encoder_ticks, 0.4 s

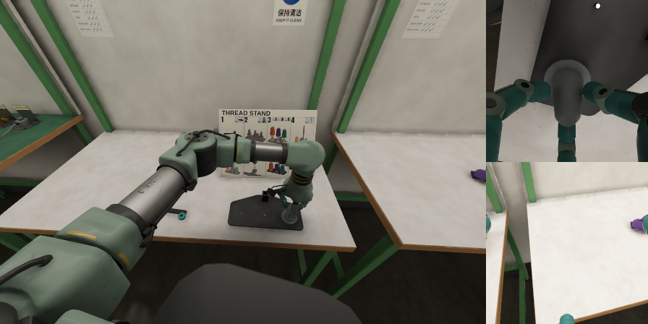R joints 53 108 -47 133 -146 40 -6, 461 -472 356, 94 -3 -34, -20 -86 -47, 142, tips 0 -82 147, 71 41 147, -71 41 147. L joints 84 4 -93 80 116 -103 -12, 503 -49 65, 0 0 -100, 51 86 0, 35, tips 0 26 147, 22 -13 147, -22 -13 146. Torso joints 307. Base. Head 15 40. Camera 107 19 591, 73 20 -65, 26 -97 0
2647,3281,1512,3564,392,2508,1975,142,0,-82,147,71,41,147,-71,41,147,2998,2098,990,2960,3369,876,1911,35,0,26,147,22,-13,147,-22,-13,146,307,0,0,2048,2217,2507

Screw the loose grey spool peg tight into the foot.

2647,3281,1512,3564,392,2508,1975,142,0,-82,147,71,41,147,-71,41,147,3068,2089,883,2960,3402,997,2557,35,0,26,147,22,-13,147,-22,-13,146,307,0,0,2048,2217,2507
